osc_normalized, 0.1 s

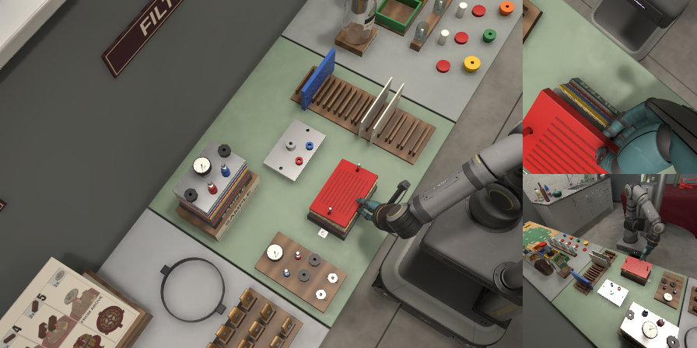R 363 216 895, 91 -17 -39, -40 -1 -92, 10, tips 14 38 100, 18 61 107, 2 60 106. Base. Camera 220 682 2215, 28 -28 -92, -83 -56 -8

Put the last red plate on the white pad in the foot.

[-0.035, -0.003, 0.004, 0.000, 0.000, 0.000, 0.78, 0.000, 0.000, 0.000, 0.000, 0.000, 0.000, 0.000, 0.000, 0.000, 0.000, 0.000, 0.000]
